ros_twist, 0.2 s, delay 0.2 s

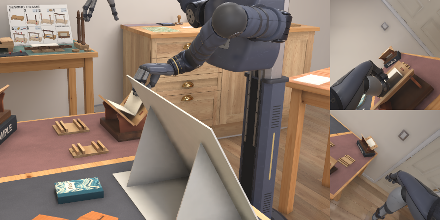R 481 -291 335, 0 0 -100, 100 0 0, 96, tips 15 -12 123, 21 106 124, 4 106 125, -13 107 122, -28 104 102. L 490 73 127, 54 -2 -84, -82 22 -53, 0, tips 15 -39 124, 21 -53 125, 4 -50 125, -12 -47 121, -28 -49 109. Base. Camera 1067 1366 510, -44 -84 -30, -89 46 2

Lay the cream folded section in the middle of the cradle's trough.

right_twist: {linear: {x: 0.000, y: 0.000, z: 0.000}, angular: {x: 0.00, y: 0.00, z: 0.00}}
right_gripper: {position: 0.096}
right_thumb: {thumb_x: 0.000, thumb_y: 0.000, thumb_z: 0.000}
right_index: {index_x: 0.000, index_y: 0.000, index_z: 0.000}
right_middle: {middle_x: 0.000, middle_y: 0.000, middle_z: 0.000}
right_ring: {ring_x: 0.000, ring_y: 0.000, ring_z: 0.000}
right_little: {little_x: 0.000, little_y: 0.000, little_z: 0.000}
left_twist: {linear: {x: 0.008, y: -0.003, z: 0.011}, angular: {x: 0.00, y: 0.00, z: 0.00}}
left_gripper: {position: 0.000}
left_thumb: {thumb_x: -0.003, thumb_y: 0.025, thumb_z: 0.008}
left_index: {index_x: 0.004, index_y: -0.016, index_z: 0.007}
left_middle: {middle_x: -0.001, middle_y: -0.008, middle_z: 0.004}
left_ring: {ring_x: 0.000, ring_y: 0.000, ring_z: 0.000}
left_little: {little_x: 0.000, little_y: 0.000, little_z: 0.000}
cmd_vel: {linear: {x: 0.000, y: 0.000}, angular: {z: 0.00}}
